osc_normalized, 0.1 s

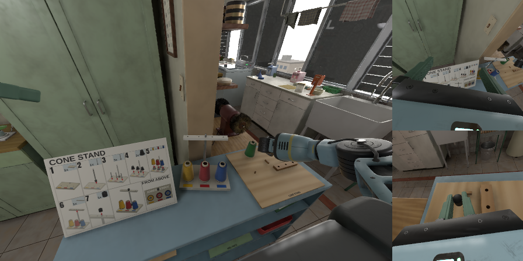R 524 -660 72, 21 -81 -55, -97 -24 0, 21. L 437 233 531, 78 -34 -53, -43 -90 -5, 110. Base. Head -17 34. Camera 122 -26 603, 79 -24 -56, -29 -96 0

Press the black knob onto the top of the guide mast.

[0.038, 0.109, 0.095, 0.000, 0.000, 0.094, 0.98, 0.000, 0.000, 0.000, 0.000, 0.000, 0.000, -1.00, 0.000, 0.000, 0.000, 0.000, 0.000]
